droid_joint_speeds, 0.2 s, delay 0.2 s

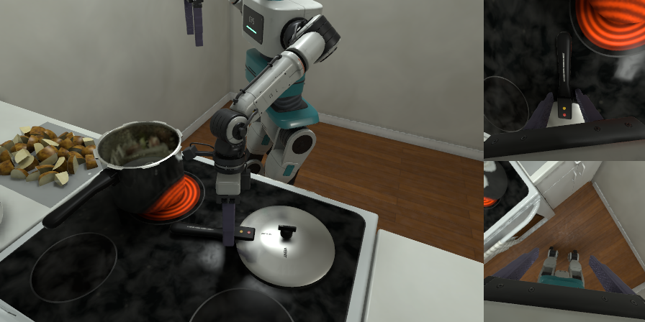R joints 128 7 -92 83 -53 97 -102, 371 30 276, 0 0 -100, 0 -100 0, 128. L joints -49 122 7 60 124 -58 -39, 453 683 24, 7 20 -98, -33 -92 -21, 56. Torso joints 384. Camera 594 1130 599, -28 -74 -62, -94 33 2

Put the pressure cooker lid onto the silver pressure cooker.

[0.00, 0.00, 0.00, 0.00, 0.00, 0.00, 0.00, 0.00, 0.30, 0.01, -0.09, 0.13, -0.09, -0.15, 0.07, 0.56, 0.000]
